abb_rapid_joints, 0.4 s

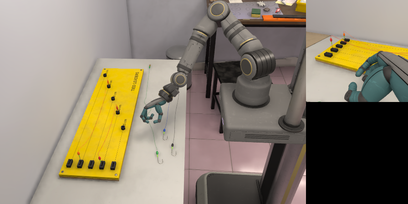R joints 61 60 56 129 -31 -13 14, 462 117 89, 0 70 -72, 100 0 1, 8, tips 15 25 91, 15 54 91, 5 37 62. Torso joints 590. Base. Camera 333 1019 935, 10 -77 -63, -99 -10 -4
MoveAbsJ [60.8,59.9,55.9,128.7,-30.9,-13.5,14.1], vmax, fine, tool0;
g_MoveTo 7.8;
Set_thumb [15.1,24.8,90.6];
Set_index [14.8,53.7,91.4];
Set_middle [5.1,36.7,62.0];
Set_torso [590.3];
Set_base [0.0,0.0,0.0];

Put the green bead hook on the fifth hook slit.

MoveAbsJ [47.5,69.2,46.9,125.6,-32.8,-20.8,8.8], vmax, fine, tool0;
Set_thumb [15.1,24.9,90.6];
Set_index [14.8,53.6,91.3];
Set_middle [5.5,36.3,61.9];
Set_base [0.0,0.1,0.0];
